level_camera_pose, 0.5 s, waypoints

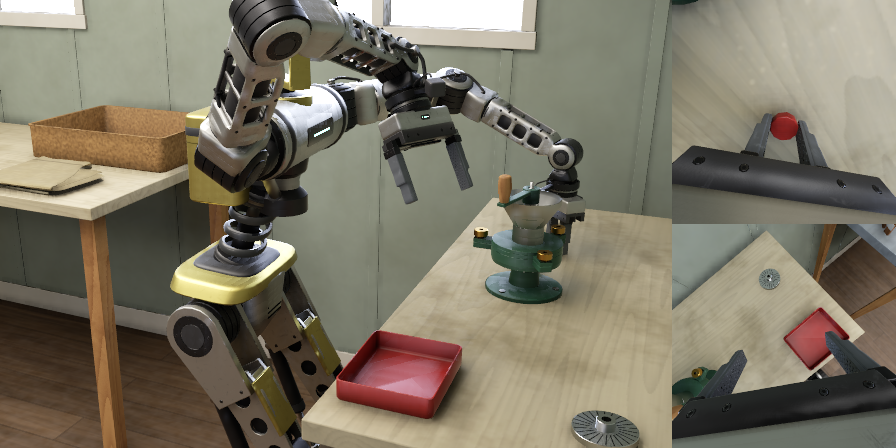R 156 334 1156, 32 86 -39, -78 0 -63, 110. L 491 606 1640, 1 100 1, -32 0 95, 34. Base. Camera 1425, 0 32 95, 100 0 0
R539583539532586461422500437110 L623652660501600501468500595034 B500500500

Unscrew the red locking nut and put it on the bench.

L623653660501600501468500595050
